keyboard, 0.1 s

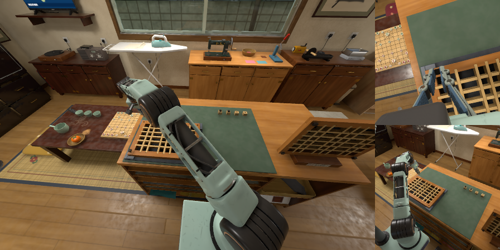R -281 581 625, 3 95 31, 100 0 -8, 15. Base. Head 5 48. Camera 695, 0 74 67, 100 0 0

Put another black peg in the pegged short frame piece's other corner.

> a8 f7 s1 x15
